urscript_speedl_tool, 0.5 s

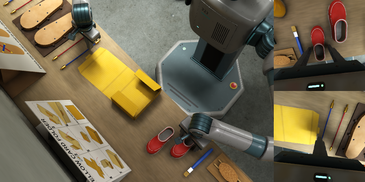R -212 1363 761, 0 100 -1, -74 0 67, 0. L 230 1385 315, 0 100 0, -63 0 77, 76. Base. Camera 1414, 0 93 37, 100 -1 0

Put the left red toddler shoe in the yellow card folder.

speedl(in_tool([0.000, 0.000, 0.000, 0.00, 0.00, 0.00]), a=5) # right
rq_move(255) # right
speedl(in_tool([-0.001, 0.001, -0.001, 0.00, 0.00, 0.00]), a=5) # left
rq_move(179) # left
set_base([0.000, 0.000, 0.000])
